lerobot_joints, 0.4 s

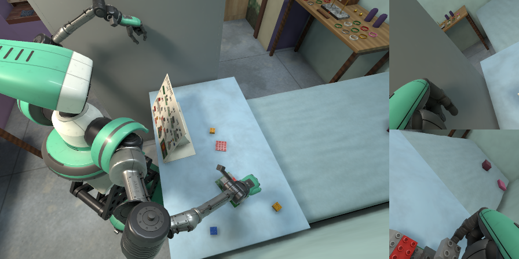R joints 65 133 -96 113 93 -16 10, 236 -633 856, 1 -2 -100, 89 -46 2, 15, tips 16 26 124, 15 67 125, 7 45 63, -10 43 56, -22 42 51. L joints 112 52 -75 100 87 -73 20, 559 146 1151, 11 -4 -99, -86 50 -11, 14, tips 15 -27 124, 15 -67 125, 7 -43 74, -10 -40 66, -21 -39 60. Torso joints 226. Base. Camera -54 -570 1697, 44 29 -85, 52 -85 -3
{"right_j1.pos": 65.1, "right_j2.pos": 132.7, "right_j3.pos": -95.5, "right_j4.pos": 112.7, "right_j5.pos": 92.6, "right_j6.pos": -16.1, "right_j7.pos": 10.0, "right_grip.pos": 15, "right_thumb_x.pos": 15.9, "right_thumb_y.pos": 26.0, "right_thumb_z.pos": 124.0, "right_index_x.pos": 15.3, "right_index_y.pos": 66.5, "right_index_z.pos": 125.2, "right_middle_x.pos": 6.8, "right_middle_y.pos": 45.0, "right_middle_z.pos": 62.5, "right_ring_x.pos": -9.9, "right_ring_y.pos": 42.6, "right_ring_z.pos": 55.8, "right_little_x.pos": -21.7, "right_little_y.pos": 41.8, "right_little_z.pos": 51.1, "left_j1.pos": 111.5, "left_j2.pos": 52.0, "left_j3.pos": -74.9, "left_j4.pos": 99.5, "left_j5.pos": 87.1, "left_j6.pos": -72.9, "left_j7.pos": 20.2, "left_grip.pos": 14, "left_thumb_x.pos": 15.0, "left_thumb_y.pos": -26.6, "left_thumb_z.pos": 124.3, "left_index_x.pos": 15.1, "left_index_y.pos": -67.1, "left_index_z.pos": 125.1, "left_middle_x.pos": 6.5, "left_middle_y.pos": -43.5, "left_middle_z.pos": 73.7, "left_ring_x.pos": -9.7, "left_ring_y.pos": -40.3, "left_ring_z.pos": 66.1, "left_little_x.pos": -21.0, "left_little_y.pos": -38.9, "left_little_z.pos": 59.6, "t1.pos": 226.2, "forward.pos": 0.0, "left.pos": 0.0, "turn_left.pos": 0.0}

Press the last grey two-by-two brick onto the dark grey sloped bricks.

{"right_j1.pos": 64.1, "right_j2.pos": 134.5, "right_j3.pos": -97.8, "right_j4.pos": 115.4, "right_j5.pos": 90.4, "right_j6.pos": -13.4, "right_j7.pos": 11.5, "right_grip.pos": 0, "right_thumb_x.pos": 18.2, "right_thumb_y.pos": 48.1, "right_thumb_z.pos": 117.0, "right_index_x.pos": 18.8, "right_index_y.pos": 43.7, "right_index_z.pos": 117.4, "right_middle_x.pos": 6.8, "right_middle_y.pos": 45.0, "right_middle_z.pos": 62.4, "right_ring_x.pos": -10.0, "right_ring_y.pos": 42.8, "right_ring_z.pos": 55.5, "right_little_x.pos": -21.1, "right_little_y.pos": 41.0, "right_little_z.pos": 51.8, "left_j1.pos": 111.5, "left_j2.pos": 52.1, "left_j3.pos": -74.9, "left_j4.pos": 99.6, "left_j5.pos": 87.1, "left_j6.pos": -72.8, "left_j7.pos": 20.2, "left_grip.pos": 14, "left_thumb_x.pos": 15.1, "left_thumb_y.pos": -26.5, "left_thumb_z.pos": 124.3, "left_index_x.pos": 15.0, "left_index_y.pos": -67.3, "left_index_z.pos": 125.1, "left_middle_x.pos": 6.5, "left_middle_y.pos": -43.6, "left_middle_z.pos": 73.9, "left_ring_x.pos": -9.8, "left_ring_y.pos": -40.6, "left_ring_z.pos": 65.4, "left_little_x.pos": -21.2, "left_little_y.pos": -39.3, "left_little_z.pos": 59.2, "t1.pos": 226.2, "forward.pos": 0.0, "left.pos": 0.0, "turn_left.pos": 0.0}
